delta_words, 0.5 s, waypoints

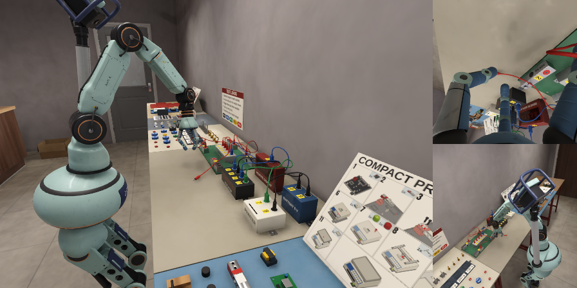R -134 378 1050, 7 97 -24, 96 0 28, 89, tips 0 -24 146, 95 55 129, -21 12 146. Base. Camera 499, 0 33 94, 100 1 0

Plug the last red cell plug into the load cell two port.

R right 41 up 61 near 54 tipaway 0 close 1t500500500i499500500m500500500 B500500500
